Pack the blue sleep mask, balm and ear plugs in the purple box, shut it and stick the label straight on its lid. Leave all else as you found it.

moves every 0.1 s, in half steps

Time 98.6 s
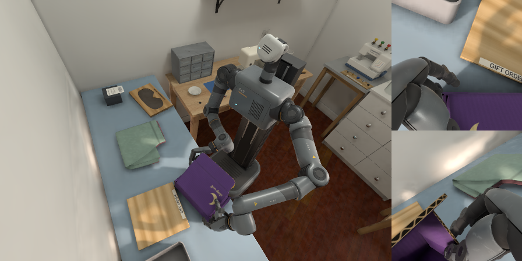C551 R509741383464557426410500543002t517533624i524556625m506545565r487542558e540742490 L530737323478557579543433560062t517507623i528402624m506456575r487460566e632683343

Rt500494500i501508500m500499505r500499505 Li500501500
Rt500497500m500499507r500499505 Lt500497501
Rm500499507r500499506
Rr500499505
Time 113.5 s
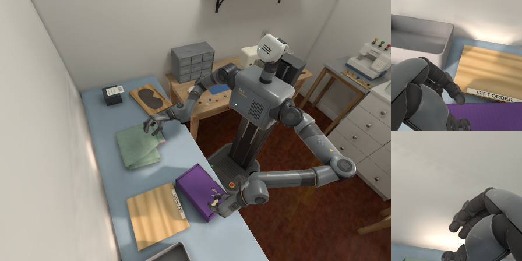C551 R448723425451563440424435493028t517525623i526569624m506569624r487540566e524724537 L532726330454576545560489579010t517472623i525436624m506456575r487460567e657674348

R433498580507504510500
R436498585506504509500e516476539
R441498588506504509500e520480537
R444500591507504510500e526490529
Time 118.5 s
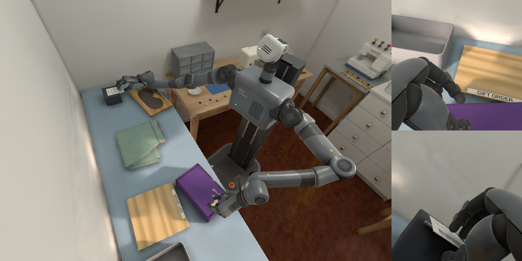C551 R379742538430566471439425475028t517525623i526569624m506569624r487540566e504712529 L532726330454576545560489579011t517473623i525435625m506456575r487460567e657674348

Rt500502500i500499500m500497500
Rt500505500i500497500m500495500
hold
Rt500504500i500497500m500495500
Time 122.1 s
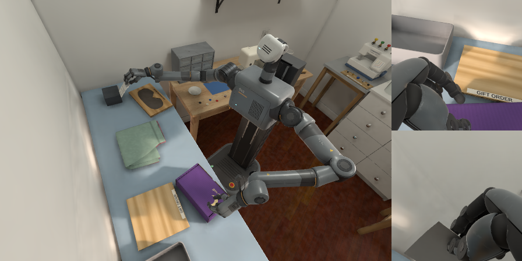C551 R400714518430564468443423472000t517542622i524555624m506555623r486543556e532716551 L532726330454576545560489579011t517473623i525435625m506456575r487460567e657674348

R545496404500494503500
R545496406499494502500
R545496406498492503500
R545496406499492504500
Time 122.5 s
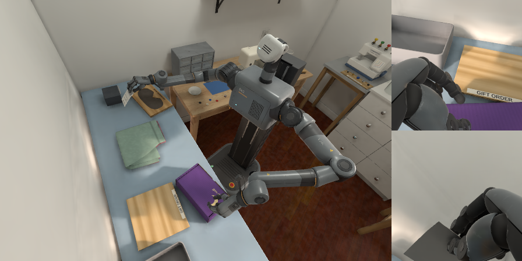C551 R410714497430562465446422470000t517542622i524555624m506555623r486543556e536716553 L532725330454576545560489579011t517473623i525435625m506456575r487460567e657674348

R545496404500494503500
R546496405500494503500
R547498408500494503500e482472514
R550498407499494504500e473466512
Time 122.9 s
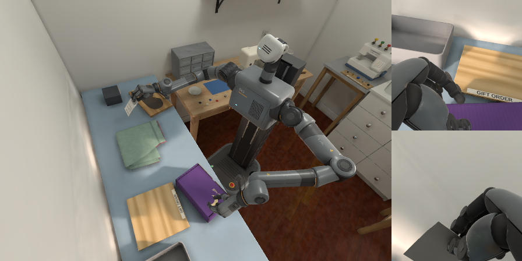C551 R420713475430560462449420468000t517542622i524555624m506555623r486543556e534711556 L532726330454576545560489579011t517473623i525435625m506456575r487460567e657674348

R553498410499494504500e471470506
R554498411499494502500
R556500409499494502500
R557502410500494503500e463496482
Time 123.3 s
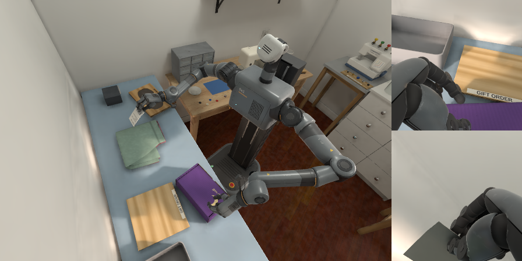C551 R431713458430559459451419467000t517542622i524555624m506555623r486543556e527706556 L532725330454576545560489579011t517473623i525435625m506456575r487460567e657674348

R560500413500494503500e464500478
R561502416500494503500e467512470
R565502416500494503500e470524463
R567502418500494503500e474530458
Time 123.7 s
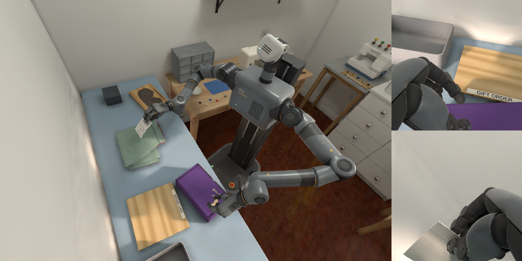C551 R446714436430557456455418464000t517542622i524555624m506555623r486543556e520709549 L532726330454576545560489579011t517473623i525435625m506456575r487460567e657674348

R568504419500494503500e479536452
R570504420499494502500e482540447
R570504423499494502500e488542443
R572506424500494503500e494544438
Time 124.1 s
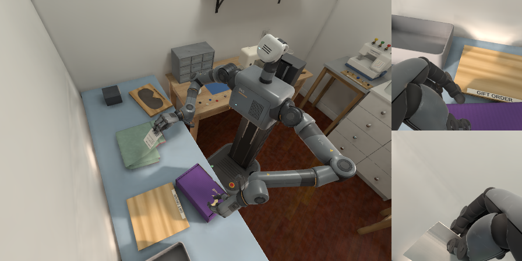C551 R459715420431556454458417463000t517542622i524555624m506555623r486543556e516718538 L532726330454577545560489579011t517473623i525435625m506456575r487460567e657674348

R574508425500494503500e498544436
R575508426500494503500e500542433
R575506426499494502500e504540431
R577506428499494502500e510536427
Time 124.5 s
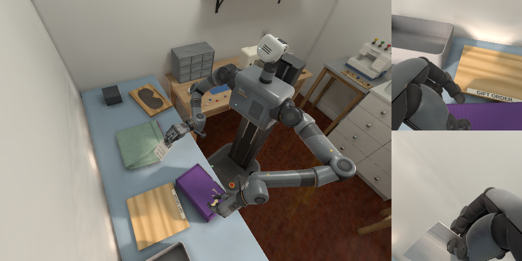C551 R478717401431554451462416461000t517542622i524555624m506555623r486543556e516727522 L532726330454576545560489579011t517473623i525435625m506456575r487460567e657674348

R576508429500494503500e514532428
R577508428500494503500e515530426
R577508428500494503500e516524425
R577508428499494502500
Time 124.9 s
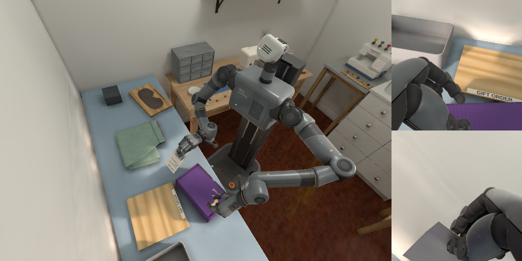C551 R495718385432552448465415460000t517542622i524555624m506555623r486543556e520734505 L532726330454576545560489579011t517473623i525435625m506456575r487460567e657674348

R574508428499494502500
R577508428500494503500
R576508429500494503500
R574506431499494502500e524500428
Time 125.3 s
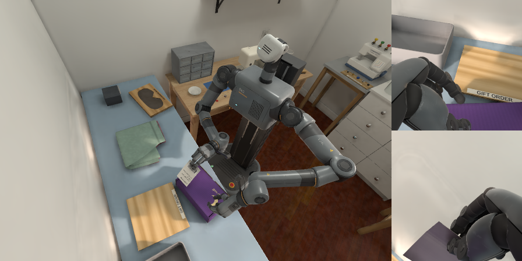C551 R512720369433551446469414459000t517542622i524555624m506555623r486543556e526737488 L532726330454577545560489579011t517473623i525435625m506456575r487460567e657674348

R562506441499494502500
R545504456 L500500500
R523502480
hold
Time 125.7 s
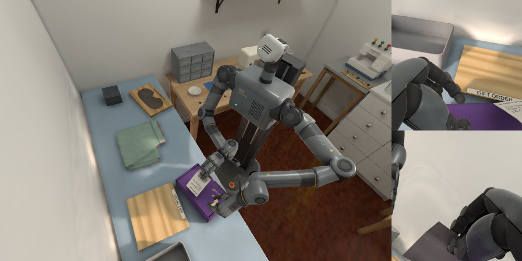C551 R522721359434550444471414458000t517542622i524555624m506555623r486543556e530736478 L532726330454576545560489579011t517473623i525435625m506456575r487460567e657674348

hold
R499500502
R501502498
R505514494494508495500
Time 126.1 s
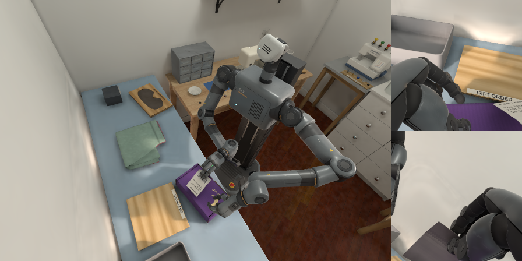C551 R522721359434550444470414458000t517542622i524555624m506555623r486543556e530736478 L532726330454576545560489579011t517473623i525435625m506456575r487460567e657674348

R509524492487516490500
R510528497490512493500
R509530504
R510530510
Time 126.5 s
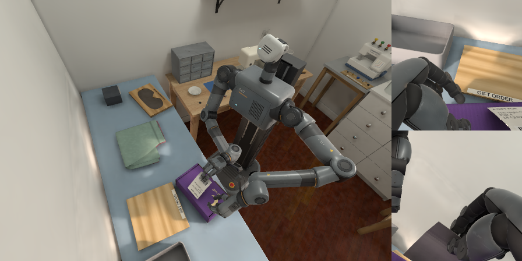C551 R524727358432550446463413466000t517542622i524555624m506555623r486543556e535737476 L532726330454576545560489579011t517473623i525435625m506456575r487460567e657674348

R510530510 L498500503
R513528510 L489504512
R513528510 L475512524
R510530510t502506498i500494498m500496499 L461516536
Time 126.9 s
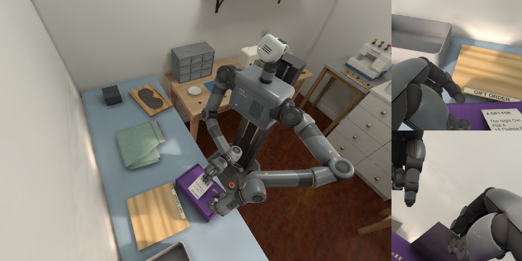C551 R527734360432550446464413466000t517542622i524555624m506555623r486543556e536738478 L529727333454576545560489579011t517473623i525435625m506456575r487460567e655676347

R507528508 L452520544
R505518504 L448522549
R502506501 L451522548
L459526542
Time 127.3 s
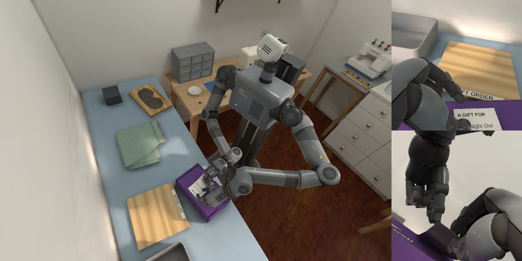C551 R528738362432550446464413466000t517542623i524555624m506555623r486543556e537739479 L519731343454576545560489579011t517473623i525435625m506456575r487460567e647687346

L470528533498502499500
L483530522
L493526512
L498526509
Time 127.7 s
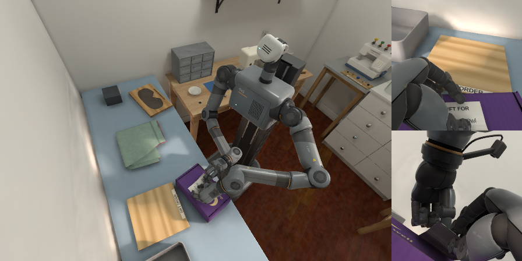C551 R528738362432550446463413466000t517542623i524555624m506555623r486543556e537739479 L514737348455577545561489579011t517473623i525435625m506456575r487460567e642694347

L498524506
L499520504
Lt498499500i500502500
Lt498495499i500505499m500500497r500500498
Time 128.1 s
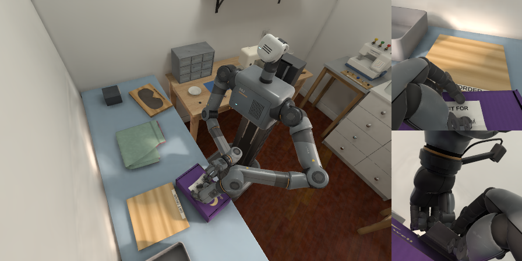C551 R528738362432550446464413466000t517541623i524554624m506555623r486543556e537739479 L514739348454577545561490579009t519471623i525435624m506456575r487460567e642695347

Lt498491498i499509498r500500497
Rt501506498i500496498 L503516502m500500497
Rt500502499i500499499m500499499 Lt499496499i500504499m500500497r500500497
Rt500499500i500501500m500501500 Lt497507502i501493502m500500503r500500502
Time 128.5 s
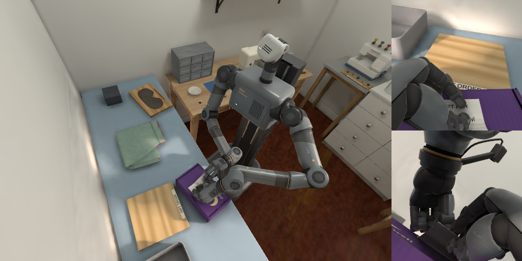C551 R528738362432550446464413466000t517541623i524555623m506555623r486543556e537739479 L514739349455577545561490578000t520466622i524443623m506456572r487460564e642695348

Rt500499500i500501500m500502500 Lt496509502
Rt500498500i500502500m500502500 Lt496510502i501493502
Rt500497500i500503500m500503500 Lt495510502i501493502m500500501
Rt500495500i500504500m500504500 Lt495511502i501492502
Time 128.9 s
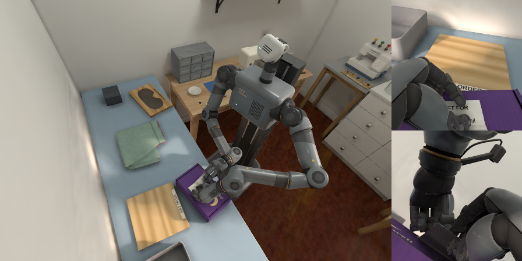C551 R528737362432550446464413466001t517539623i524556623m506557623r486543556e537739479 L514739349454577545561490579004t519468623i525440624m506456575r487460566e642695347

Rt500495500m500503500 L498502499500500500500t494511502i501491502
L500502500t494512502i501491502
Rt500497500 Lt495511501
Li500502500
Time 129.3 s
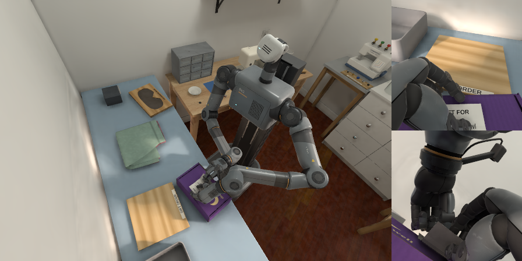C551 R528738362432550446463413466009t517535623i525559623m506560623r486543556e537739479 L513739348454576545561490579014t517474624i525431626m506456575r487460566e642695347

Lt496506500
Rt500501500 Lt497503500i500504499
Lt497501500
R502500501t501503500 L502508501t498500500
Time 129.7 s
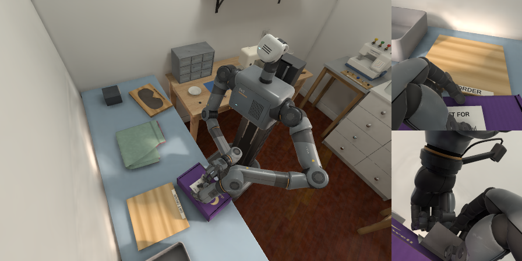C551 R528738362432550446463413466010t517533623i525559623m506560623r486543556e537739479 L513739348454576545561490579016t516478624i525435625m506456575r487460566e642695347

R506498505 L503516502501500498500t498499500
R511498508t501503499 L506522502t498498500
R513496510t501505499 L505522504500500497500t498498500
R513496510t501507498 L503522502t497497500
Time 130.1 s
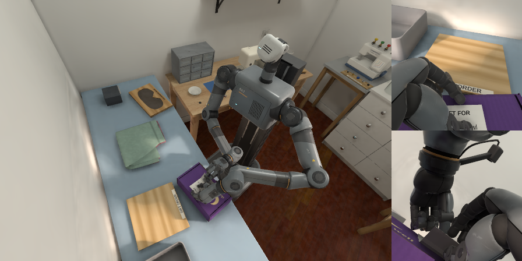C551 R529738363432550446463413466013t517531624i525559623m506560623r486543556e537739480 L514739349454576546561489578015t517476624i525435625m506456575r487460566e642695347

R514494511t501508498
R516492512t501509497 Lt496495499
R519492512498500499500t501510497 Lt495493499
R517494510t501511497 Lt495490498i500496501
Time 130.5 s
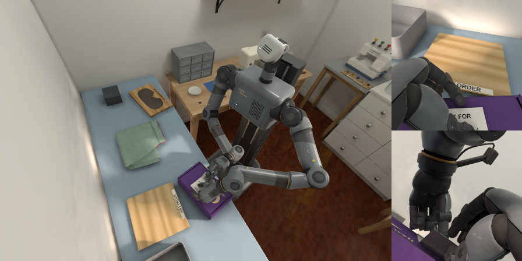C551 R531738365432550447463413466013t517530624i525559623m506560623r486543556e538740481 L514739349455576546562489578017t518480625i525438624m506456575r487460566e642695347

Rt501512496 Lt495488498
Rt501512496 Lt496486497i501495502
Rt502512496 Lt496485497i501494502
Rt502512496 Lt496483496
